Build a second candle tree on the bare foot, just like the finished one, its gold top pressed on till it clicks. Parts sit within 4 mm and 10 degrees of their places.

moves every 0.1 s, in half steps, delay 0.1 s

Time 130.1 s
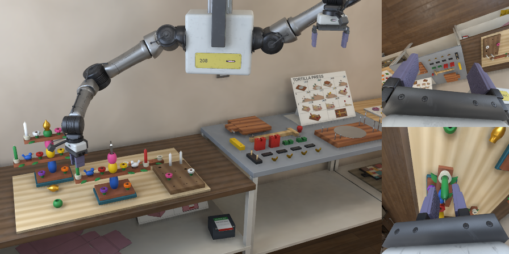C523 R383715650500600500433500574027e392641727 L626586635500600500401500511094e665546707

R562504579503508497500
R561522593505510494500
R557532598505512491500
R554538601506514489500
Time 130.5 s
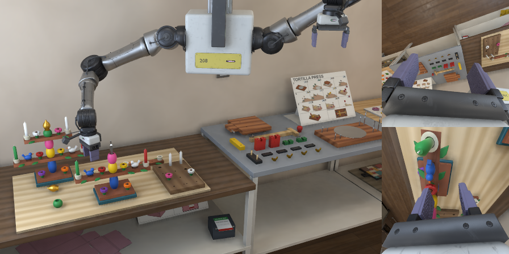C523 R395714666502600502437500578049e388634739 L626586635500600500401500511094e665546707

R552540604508514491500
R552540601508514491500
R553540600507514488500
R556544599509512486500
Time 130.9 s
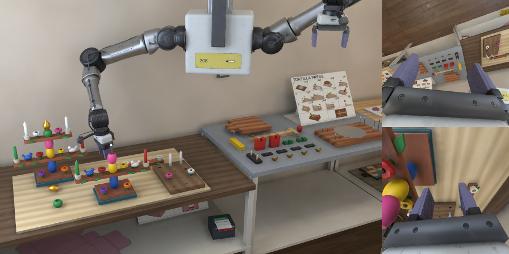C523 R406723687509599506446500584049e385627747 L626586635500600500401500511094e665546707

R555548597509512486500
R557552595508512484500
R556552592508510484500
R556552589508510484500
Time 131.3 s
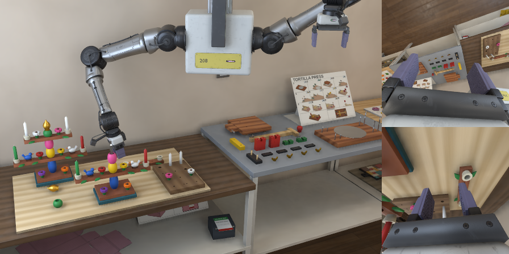C523 R418733708520597510454500589049e385627752 L626586635500600500401500511094e665546707

R552550581508510484500
R544542569507508485500
R532530552504506488500
R519516528
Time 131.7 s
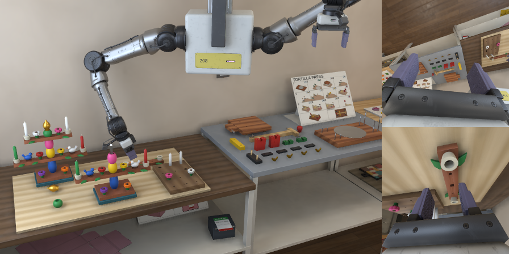C523 R429743726532594514460500592049e388632757 L626586635500600500401500511094e665546707

hold
R498500499
hold
hold
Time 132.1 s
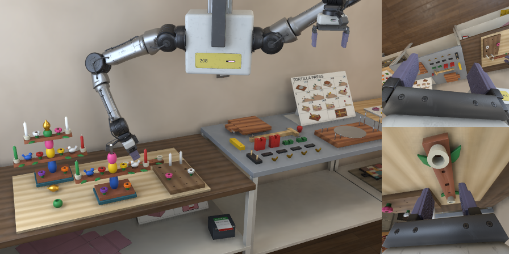C523 R431745729535593514461500592049e389634758 L626586635500600500401500511094e665546707

hold
R500514500
R502528501
R503540503
R502542501502500501500
